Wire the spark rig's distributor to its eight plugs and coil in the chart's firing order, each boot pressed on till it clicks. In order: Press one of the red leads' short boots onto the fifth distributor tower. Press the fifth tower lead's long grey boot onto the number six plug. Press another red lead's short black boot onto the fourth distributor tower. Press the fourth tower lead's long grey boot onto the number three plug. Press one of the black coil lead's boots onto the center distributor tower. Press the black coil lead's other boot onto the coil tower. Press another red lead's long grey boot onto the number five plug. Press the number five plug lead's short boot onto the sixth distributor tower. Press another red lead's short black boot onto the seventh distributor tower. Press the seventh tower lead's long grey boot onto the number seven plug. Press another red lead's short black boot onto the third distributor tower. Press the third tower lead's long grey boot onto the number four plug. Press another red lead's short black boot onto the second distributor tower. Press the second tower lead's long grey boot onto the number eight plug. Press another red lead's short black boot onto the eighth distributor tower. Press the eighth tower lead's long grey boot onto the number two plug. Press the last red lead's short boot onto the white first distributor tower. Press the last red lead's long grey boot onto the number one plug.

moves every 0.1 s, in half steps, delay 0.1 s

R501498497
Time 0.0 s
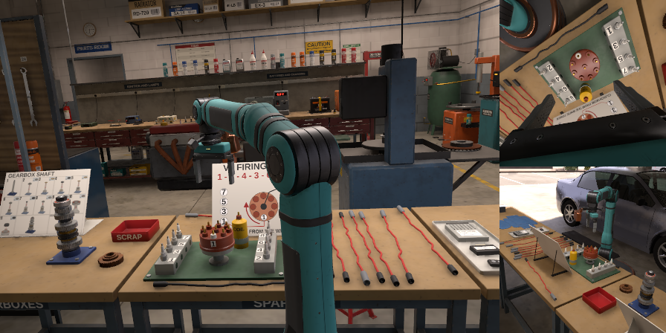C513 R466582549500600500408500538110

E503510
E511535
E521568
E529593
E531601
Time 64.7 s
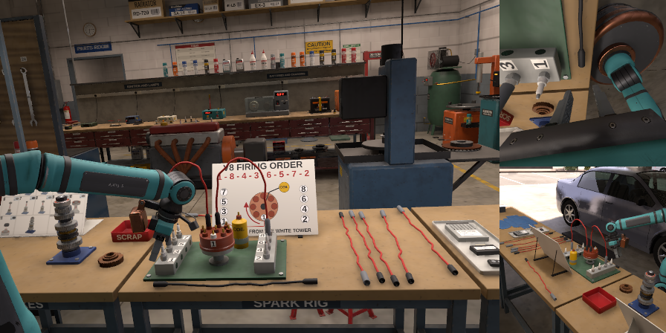C513 R416629518454589497510501401038

R505508492497520540500
R504514494499518536500
R504522494500516532500
R502532496501512524500
R500540496501508516500
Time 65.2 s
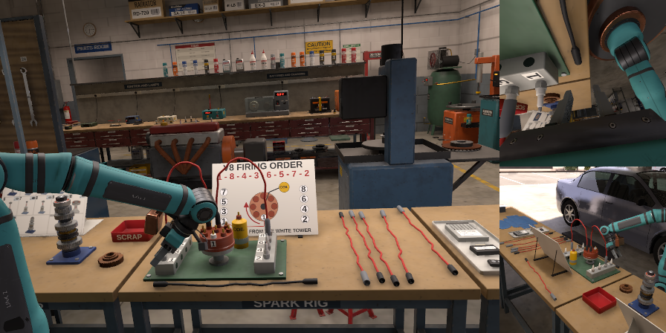C513 R418632517430571504495500400038

R500534498
R498520498
R498504500500500500500
hold
hold
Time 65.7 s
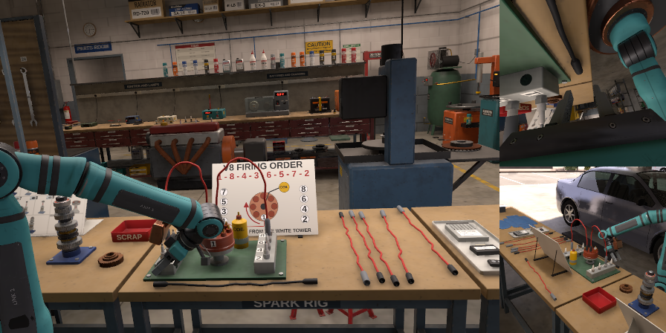C513 R418639516425566507491500400038

hold
R498498498
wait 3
R498520498
R500540498
R502552498
R502550498
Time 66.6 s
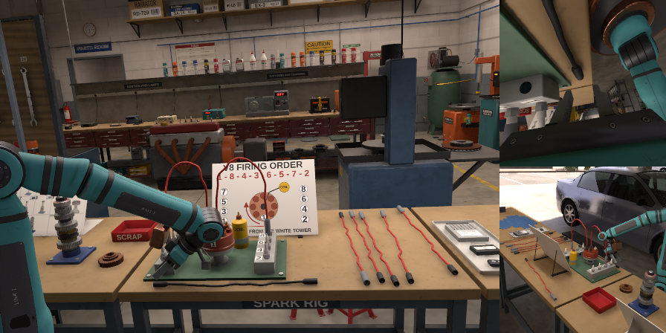C513 R418643516425566507491500400038

R500542498
R498532498
R498518498
hold
R498500498
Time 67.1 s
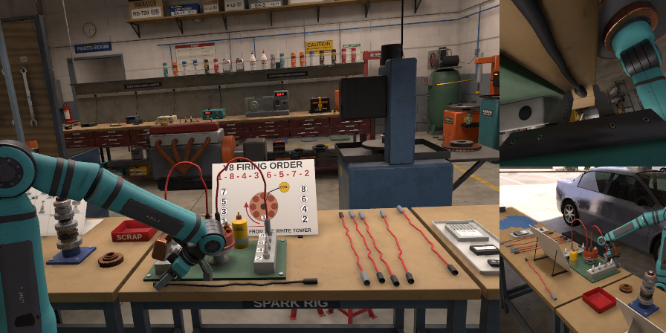C513 R418651516425565507491500400038

R498498500500500500462
hold
hold
R498498498
hold
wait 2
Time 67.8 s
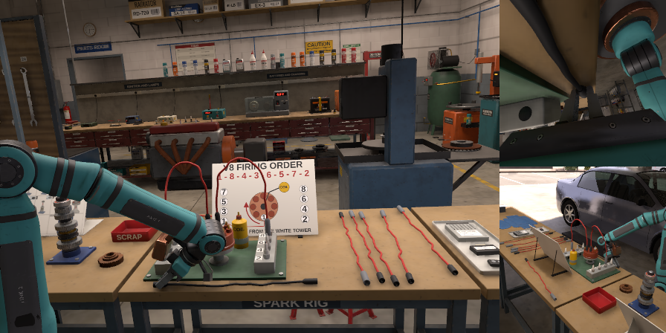C513 R418652516425565507491500400016

R501478494500500498500
R509460485499498494500
R525450462499498486500
R541456438498500478500
R562472415498500470500
R578486401497498462500
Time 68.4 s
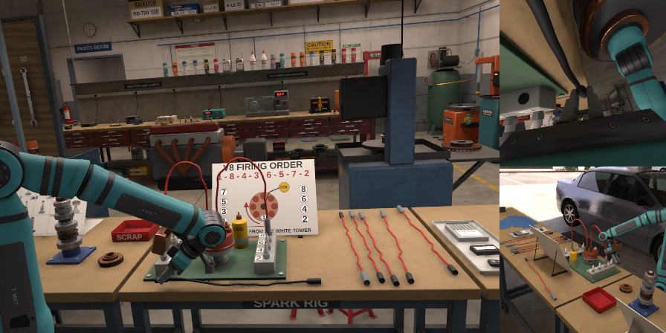C513 R423644510429571506492500400016

R592498400494496458500
R603500405495494458500
R614500419495492458500
R624498434495492458500
R632492457496490458500
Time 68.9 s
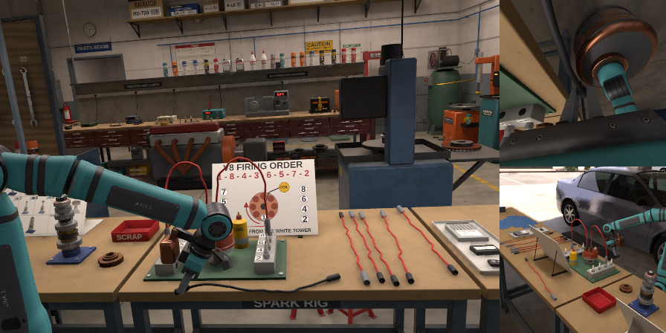C513 R444643490453588503494501400016

R637486478494488458500
R634480510497484458500
R628474539498482458500
R611468570501480458500
R592462590502478458500
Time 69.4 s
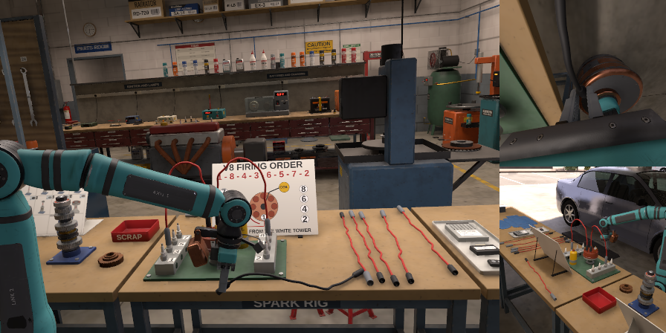C513 R474640487482598497504498400016

R565454601503478458500
R537444601506476458500
R505434592508476459500
R478428581511474459500
R453426578513474460500
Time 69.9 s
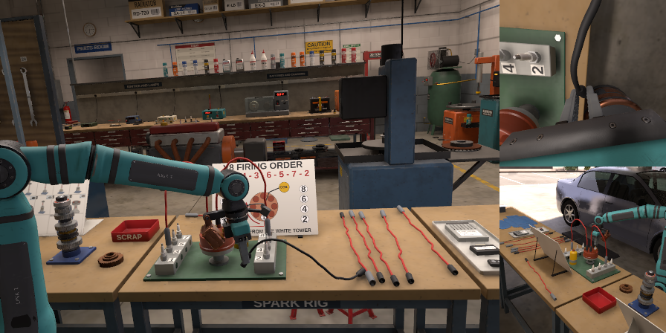C513 R488630507513599499521496402016

R437428579514476460500
R427434587518476461500
R424440595519478462500
R425450600519478464500
R432460600520480467500
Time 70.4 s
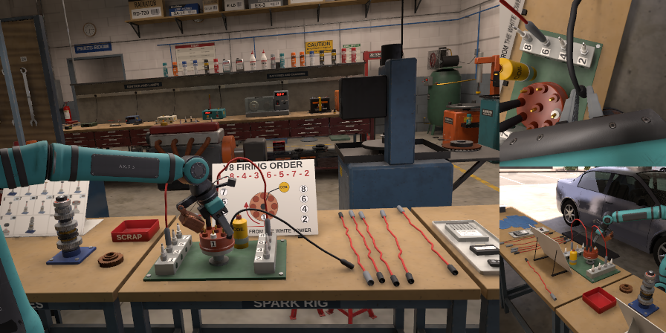C513 R475615526541590514537497407016

R444474589518484473500
R456486574516486479500
R472502556512490486500
R486512540507494490500
R494512524506496494500
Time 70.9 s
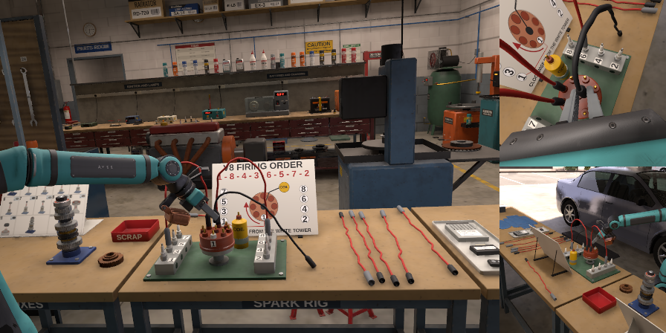C513 R464609545556578529547499412016

hold
R497500501
hold
hold
R498504499
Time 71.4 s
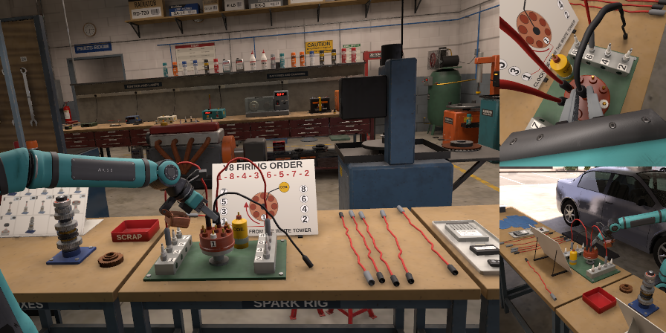C513 R463611548557576532549500413016

R498512499
R498520499
R498526499
R499528497
R499526497
